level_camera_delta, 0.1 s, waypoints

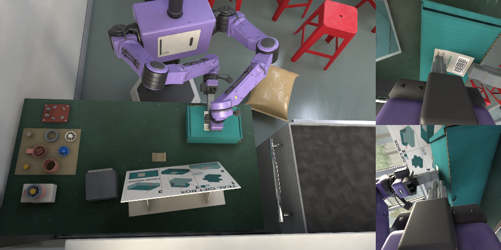R 221 1102 492, 1 24 -97, 0 97 24, 5. L 224 1111 404, 0 100 0, -2 0 100, 0. Base. Camera 1214, 10 93 34, 99 -11 0

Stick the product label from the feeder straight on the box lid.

R489488516500500500503 L500494503501500500501 B500500500
